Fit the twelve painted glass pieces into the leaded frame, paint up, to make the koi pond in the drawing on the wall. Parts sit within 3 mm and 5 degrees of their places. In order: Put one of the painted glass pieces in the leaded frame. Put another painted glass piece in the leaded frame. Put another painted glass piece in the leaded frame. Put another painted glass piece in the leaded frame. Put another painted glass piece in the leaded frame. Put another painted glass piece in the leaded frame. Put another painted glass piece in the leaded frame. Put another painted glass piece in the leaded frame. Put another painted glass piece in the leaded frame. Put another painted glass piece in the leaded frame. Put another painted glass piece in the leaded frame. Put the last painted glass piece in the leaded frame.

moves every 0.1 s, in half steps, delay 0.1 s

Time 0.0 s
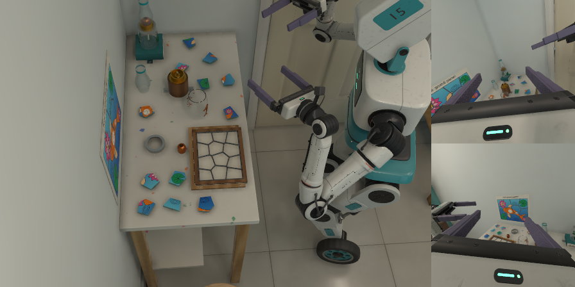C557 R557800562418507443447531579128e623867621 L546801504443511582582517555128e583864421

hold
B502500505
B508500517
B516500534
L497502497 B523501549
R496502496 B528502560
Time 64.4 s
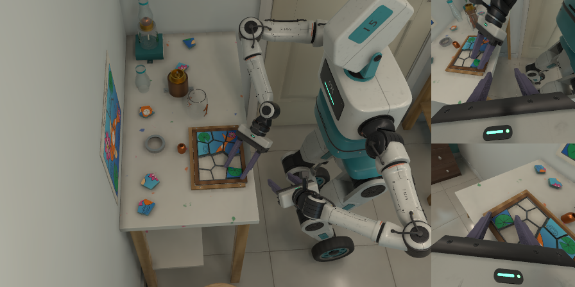C557 R523902472453570445423500564066e539824575 L562884455475564572594500533065e645824373

hold
hold
hold
R500488500
R499470501e500468503
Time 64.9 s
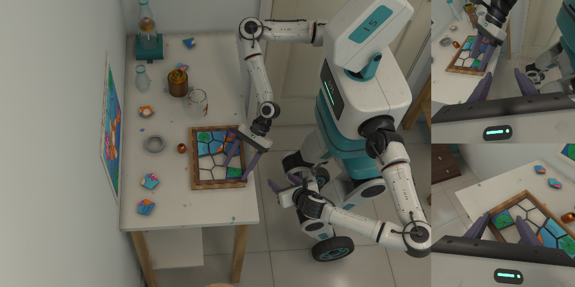C557 R523902472453569445423500564075e539824575 L562884455475564572594500533065e645824373

R496446507500504500500
R489424515500510500500
R481416526499520499493e508442518
R469418542500530500500e511442515
R459430560499536501500e511454529
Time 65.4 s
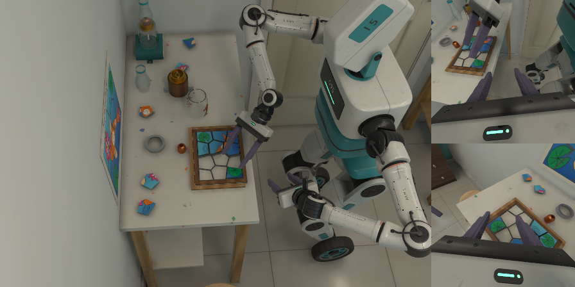C557 R521886475449569448429500570075e540812578 L562884455475564572594500533065e644824373

R452442573499536501500e513466536
R445454583499536501500e514474543
R444464590500534503500e516480547
R446474594501532501500e518488552
R447480598501530501500e519492556
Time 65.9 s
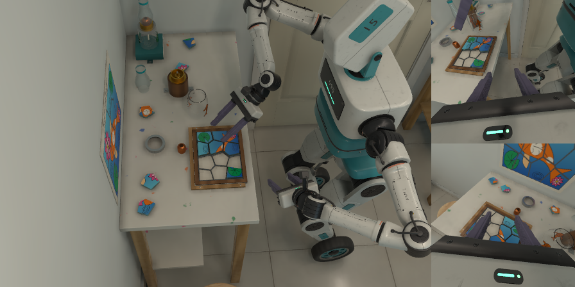C557 R507871498433567469458500591068e544803589 L562884455475564572594500533065e644824373

R449486600500530503500e521496554
R450490601500528503500e524500557
R455494602501526501500e525508556
R456498604501526501500e526508554
R459498604499526501500e529510551
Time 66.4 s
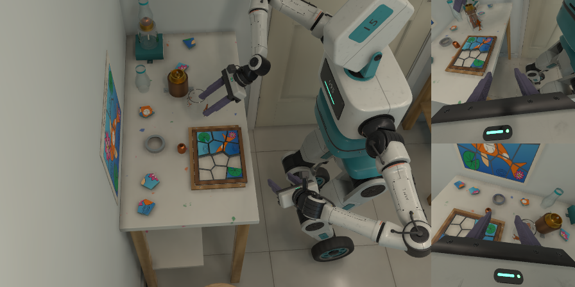C557 R494868526427567488483500599068e550802605 L562884455475564572594500533065e644824373

R463498605499526501500e532508551
R465500606501524501500e533510550
R468500606501524501500e533512547
R470502609501524501500e536512547
R473500609500524503500e536512541
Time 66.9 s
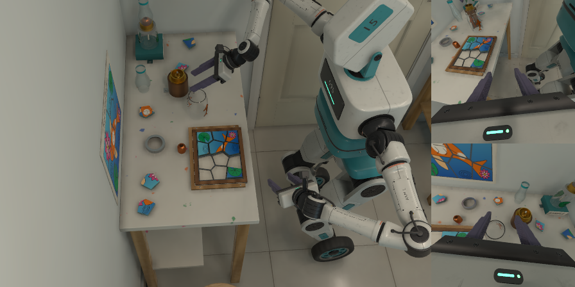C557 R484867555425566505506500600068e559805619 L562884455475564572594500533065e645824373

R475500607500524503500
R476498609501524501500
R480500610501524501500
R485500611501526501500e532510527
R488500611501526501500e531506523
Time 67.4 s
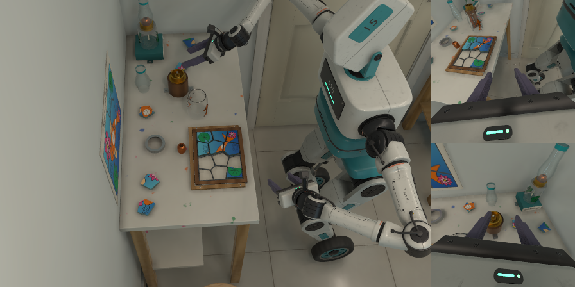C557 R478868585427565522528500596068e570810630 L562884455475564572594500533065e644824373

R488500611501526501500
R490504611501528501500
R495508612501530501500
R497514612501530501500
R500522609501532501500e510504507
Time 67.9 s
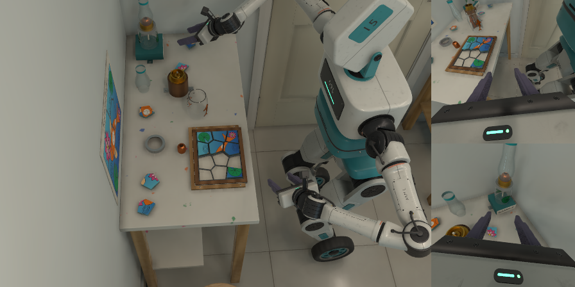C557 R476869616434564540552500585068e577813636 L562884455475564572594500533065e645824373

R503530603501534501500
R504538596503536503500
R506556585503536503500
R506570568503534503500
R505576548501528501500
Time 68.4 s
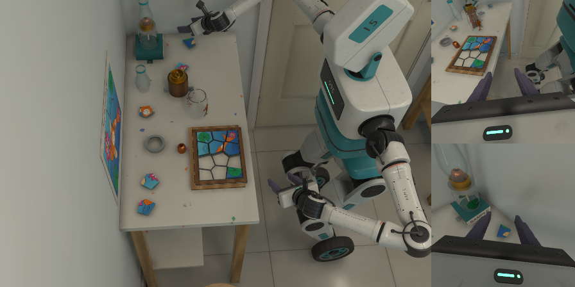C557 R477881642450562560577500564068e576816635 L562884455475564572594500533065e645824373

R504576525500518500500
R503566511e475514483
R502548504
R500528500
R501512499500500500500
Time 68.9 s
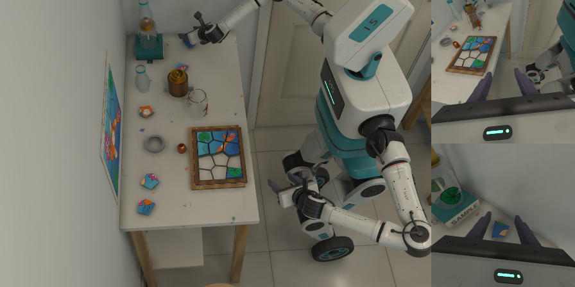C557 R478897648457562566584500555068e568820630 L562884455475564572594500533065e644824373

hold
hold
hold
R500514500
R501528499
R501530499
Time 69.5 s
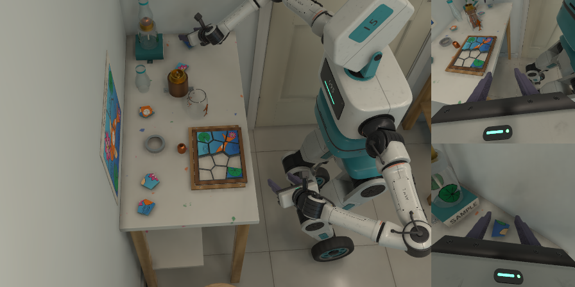C557 R478898648457562566584500555068e567821629 L562884455475564572594500533065e644824373

R500524500
R500514500
R500508500
hold
hold
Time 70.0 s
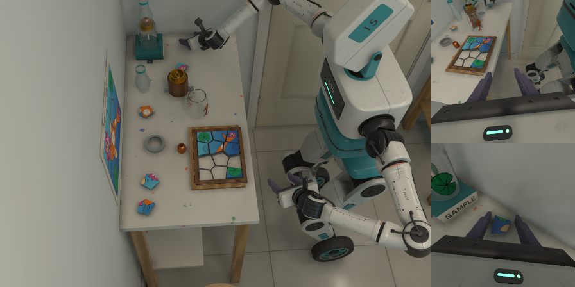C557 R478905648457562566584500555068e566823628 L562884455475564572594500533065e644824373

R500500500500500500460
R500500500500500500460
R500500500500500500460
R500500500500500500460
R500500500500500500490
R500500500500500500490
R500496500500500500490
R500480500
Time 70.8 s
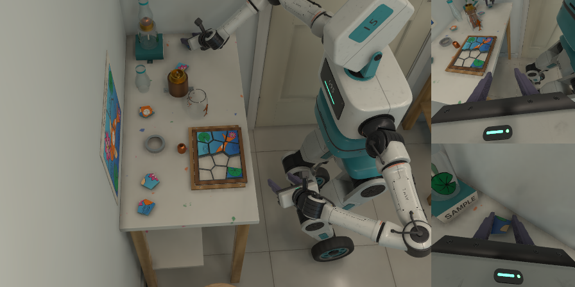C557 R478905648457562566584500555050e566823628 L562884455475564572594500533065e644824373

R498458496
R494434483500492500500
R485416469500484500500e525466517
R478416453500476500500
R475426436500470500500
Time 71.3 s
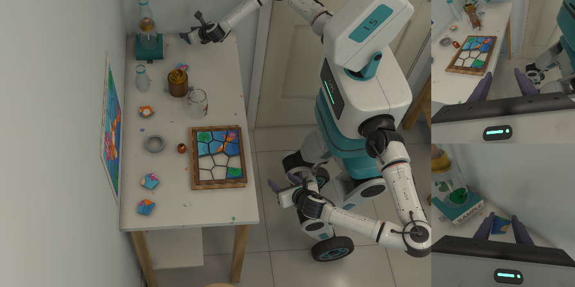C557 R477891644453562563580500560050e570818631 L562884455475564572594500533065e644824373

R475442430500464500500
R476452429500462500500
R479460426500462500500
R480466424500462500500
R481472420500462500500
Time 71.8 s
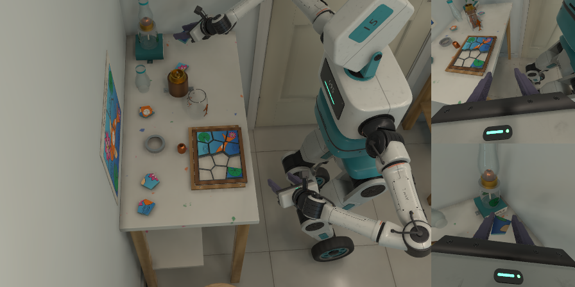C557 R471877627437562547559500581050e575815634 L562884455475564572594500533065e644824373

R484472414499464501500e503486500
R486476409499464501500
R490476404500462500500
R493480401500462500500
R497482397500462500500
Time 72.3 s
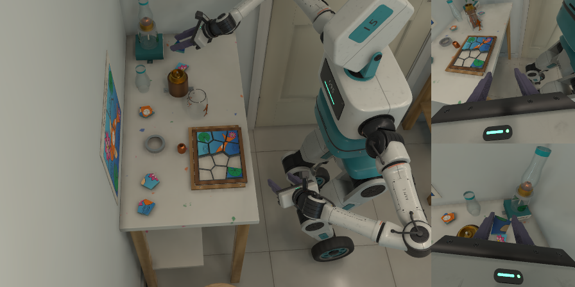C557 R466868601424562519524500597050e575812634 L562884455475564572594500533065e644824373

R503486394500462500500e487484488
R508486391500462500500
R512488389499462499500
R517492388499462499500
R524494389500462500500e481488482
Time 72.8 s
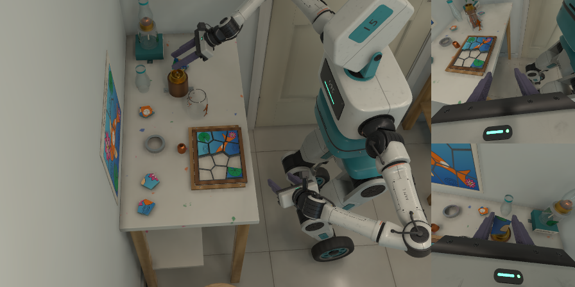C557 R467864572422562491489500599050e571809631 L562884455475564572594500533065e644824373

R528494390499462501500e481482480
R532496391499462501500
R537502392499462499500
R541504396499462499500
R545504400500462500500e478488474
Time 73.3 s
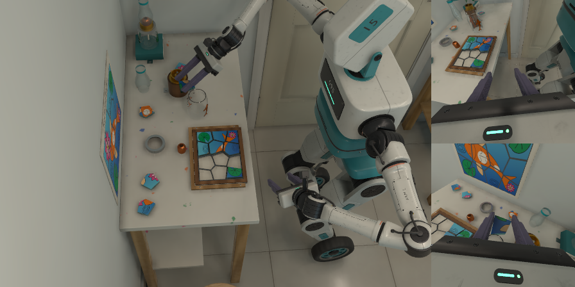C557 R474864541430562464455500589050e565806625 L562884455475564572594500533065e644824373

R551506403500462500500e478484471
R553508407500462500500e478488471
R553512413500462500500e479490473
R556514418499464499500e479490470
R559516424499464499500e479490467
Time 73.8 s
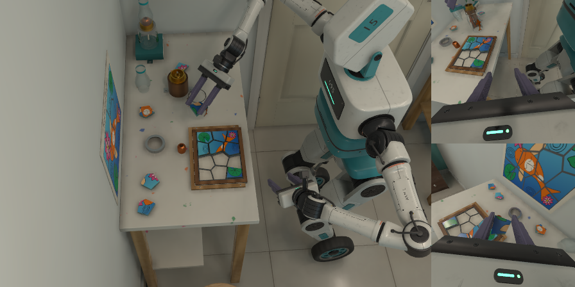C557 R488866515447562442426499567050e559803617 L562884455475564572594500533065e644824373

R558516428500462500500e480490468
R557520435500462500500e479500470
R556522443500462500500
R556524445500462500500
R556528451500462500500
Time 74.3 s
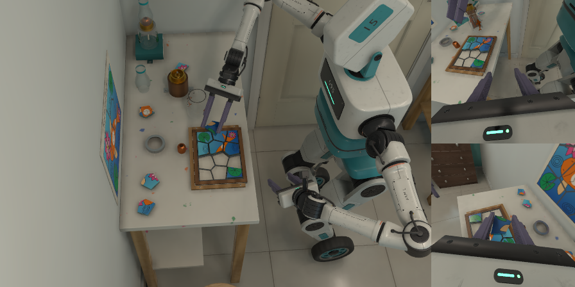C557 R503871496470562427407500538050e553803609 L562884455475564572594500533065e644824373

R556534454499462501500
R556540457497462500500
R558554458499462499500
R554568462500466500500
R539574473499476501500
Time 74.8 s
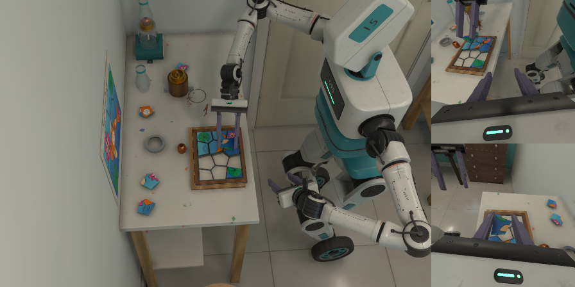C557 R518881483498562421400501503050e547822604 L562884455475564572594500533065e644824373

R524572486499486501500
R511558497
R501538499
R500518500
hold
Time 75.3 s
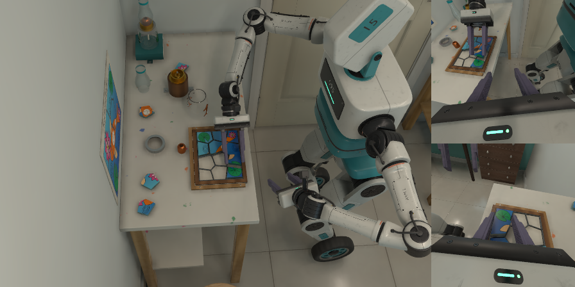C557 R524898479507561421400500491050e546835599 L562884455475564572594500533065e644824373

hold
hold
R499506499
R499512499
R500512500
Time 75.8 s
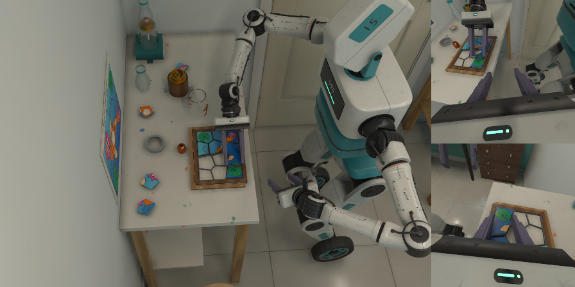C557 R524899479507561421400500491050e546835599 L562884455475564572594500533065e644824373

R500510500
R500508500
R500508500
hold
hold
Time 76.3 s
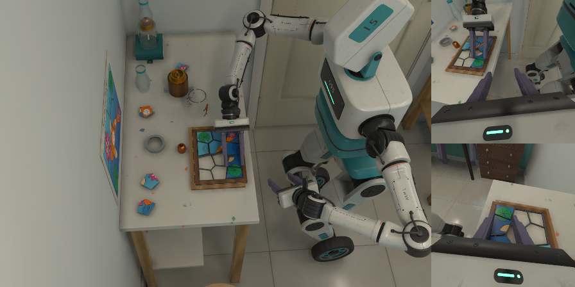C557 R524902479507561421400500491050e546837599 L562884455475564572594500533065e644824373

hold
R500500500500500500510
R500500500500500500509
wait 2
R500490503
R500474503
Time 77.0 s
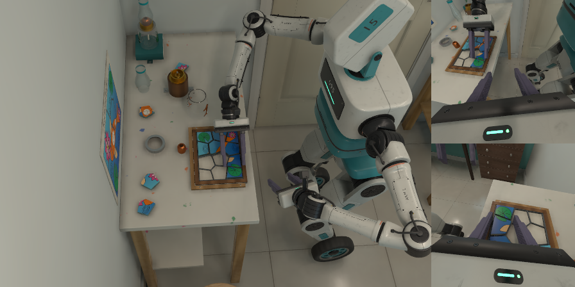C557 R524902479507561421400500491060e546837598 L562884455475564572594500533065e644824373

R502454515503504500500e499456516
R509438535503506500500e509438538
R511430556503506500500
R516434572503506500500
R516448574503506500500
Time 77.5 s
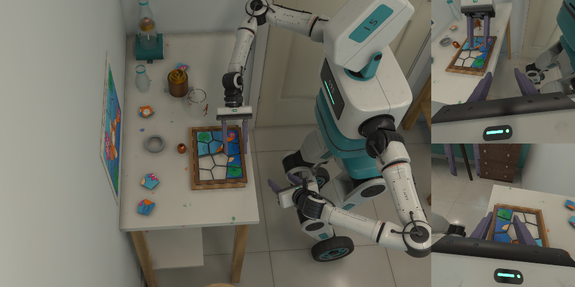C557 R526889487504563422400500495059e548826607 L562884455475564572594500533065e644824373

R516468569503506500500
R511492551503506500500
R504514522
R500520503
R501512499501498499500
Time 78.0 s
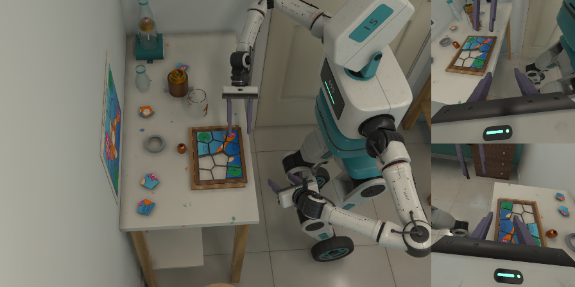C557 R529883502499564423400499501059e558821620 L562884455475564572594500533065e644824373

R500502500
hold
hold
B501500503
B504500514
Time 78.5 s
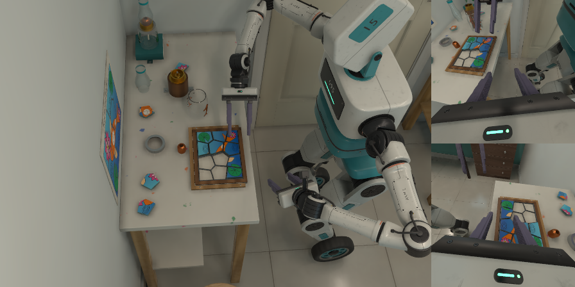C557 R529884501500565424400500500059e557821620 L562884455475564572594500533065e644824373

B508500528
B512501543
R500502497 B515501554
L501500499 B518501563
L501500499 B519501569
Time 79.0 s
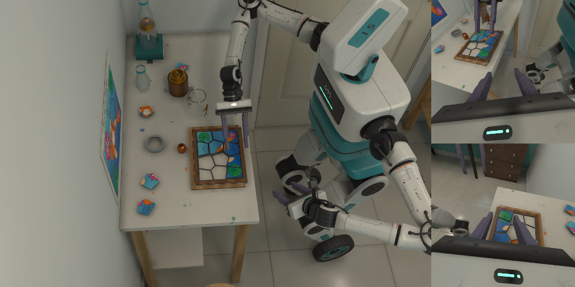C557 R526884484511565425401500485059e540822608 L566884443464564568588500547065e657824374

R500500500 B520501572
B520501571
B519501566
B516501559
B513501548
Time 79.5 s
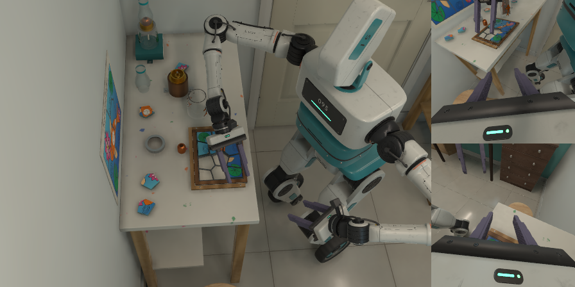C557 R527884452531565430408500460059e508821575 L576884423448564556573500568065e682823380

B510501536
B506500521
R499500501 L499500501
R497498503
hold
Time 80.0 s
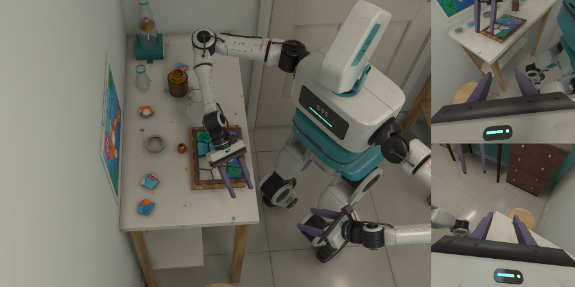C557 R529884441537565433412500452059e497821558 L581884417443564551566500575065e693823385

R500500500
hold
hold
R490488499500504500513
R477478498500512500500
R453480498500522500500
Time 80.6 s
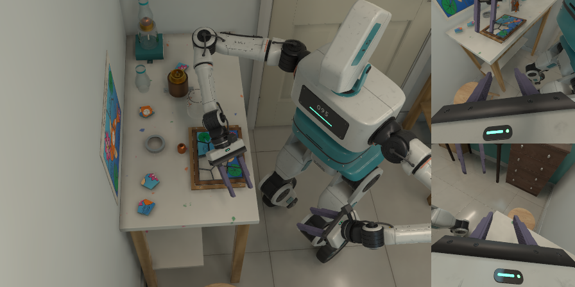C557 R528883442536565433412500453059e497821560 L581884417443564551567500575065e692824385

R430492496500530500500
R409500495500534500500
R396504494500534500500
R391508495501532501500
R389510496501530501500e500492497
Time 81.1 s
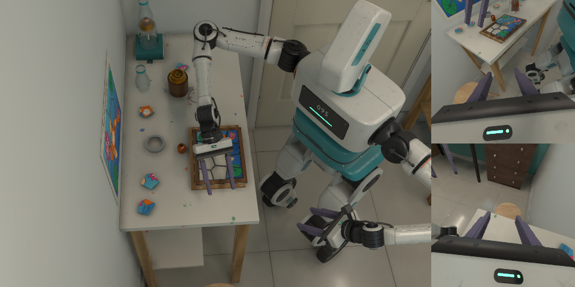C557 R508881441517565426402500478072e498818563 L581884417443564551567500575065e692824385

R389510496500530500500e498492490
R391512495500530500500
R392516496501528501500
R391518495501528501500
R391518495500530500500
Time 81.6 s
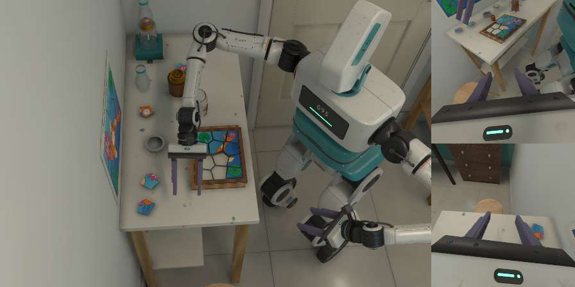C557 R478884440496565424400500505072e497818560 L581884417443564551567500575065e692824385

R392520496500532500500
R397522497500534503500
R405526497500536503500
R423530497501536501500
R445532498501530501500e497500456
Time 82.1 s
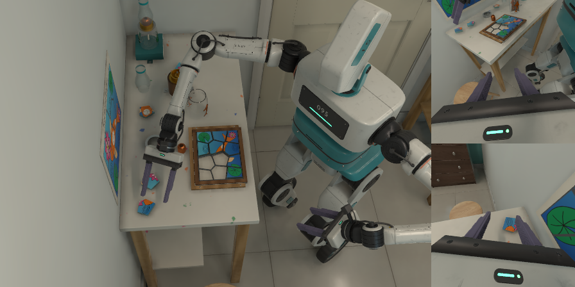C557 R450890439474565429406500535072e496818551 L581884417443564551567500575065e692824385

R472530498500518500500
R490530502
R497518500
hold
hold
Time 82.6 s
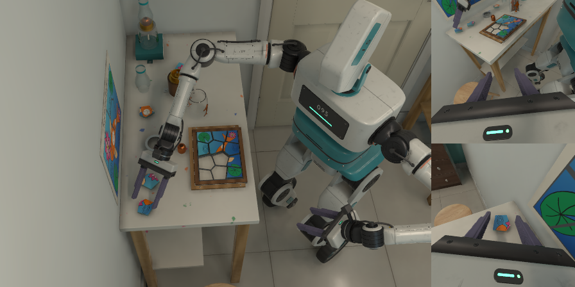C557 R442898439464566434412501548072e495820544 L581884417443564551567500575065e692823385

hold
R501516501
R500530503
R500532503
R500524500
